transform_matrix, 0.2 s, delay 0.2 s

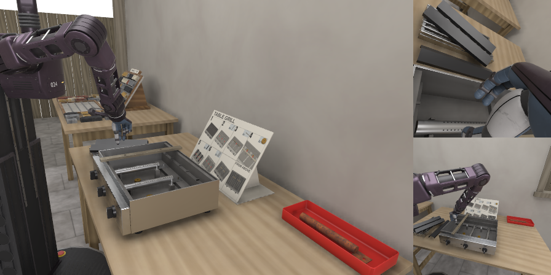R 344 -1 172, 0 0 -100, 0 100 0, 37, tips 13 14 104, 20 64 106, 5 64 106, -8 34 55, -18 33 50. Base. Camera 693 -1073 537, 0 95 -31, 100 1 3
matrix: -1.000 0.004 -0.001 0.344 0.004 1.000 0.002 -0.001 0.001 0.002 -1.000 0.172; gripper: 0.037; thumb: 0.013 0.014 0.104; index: 0.020 0.064 0.106; middle: 0.005 0.064 0.106; ring: -0.008 0.034 0.055; little: -0.018 0.033 0.050
base: 0.000 0.000 0.000

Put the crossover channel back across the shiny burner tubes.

matrix: -1.000 0.005 -0.001 0.343 0.005 1.000 0.002 0.000 0.001 0.002 -1.000 0.172; thumb: 0.013 0.015 0.104; middle: 0.005 0.065 0.106
base: 0.022 -0.040 0.114
